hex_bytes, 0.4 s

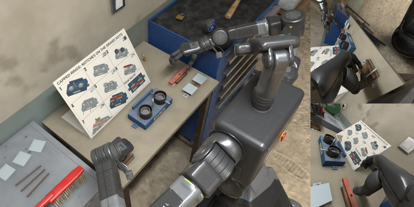R 122 1035 1052, -40 91 -6, -90 -41 -14, 68, tips 15 5 125, 24 88 126, 6 89 125, -10 40 66, -22 39 60. L -128 1094 590, -23 97 13, -63 -5 -77, 6, tips 18 -32 106, 18 -62 108, 6 -44 74, -10 -40 66, -21 -39 59. Base. Camera 1157, 0 78 62, 100 0 0

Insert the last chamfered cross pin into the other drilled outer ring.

8008008008008008004AA8008008008008008008008008008008008008008008008017F7833809866802F0C800800800800800800800800800800800800800800800800800800
